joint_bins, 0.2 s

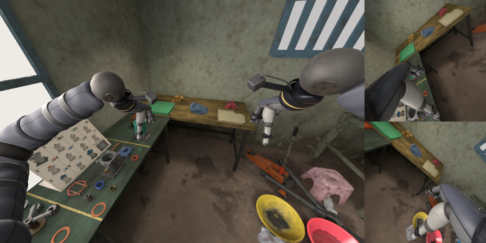R joints 106 46 -72 114 78 -98 65, 501 -165 473, 0 0 -100, 100 0 0, 96, tips 15 -12 123, 21 106 124, 4 106 125, -13 107 122, -28 104 102. L joints 88 59 -59 121 72 -97 56, 496 238 425, 0 0 -100, -100 0 0, 96, tips 15 12 123, 21 -106 124, 4 -106 125, -13 -107 122, -28 -104 102. Torso joints 731. Base. Head 12 33. Camera 138 16 710, 82 17 -54, 20 -98 0

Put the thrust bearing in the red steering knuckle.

128 128 128 128 128 128 128 255 128 128 128 128 128 128 128 128 128 128 128 128 128 128 128 128 128 128 128 128 128 128 255 128 128 128 128 128 128 128 128 128 128 128 128 128 128 128 128 148 129 154 128 128
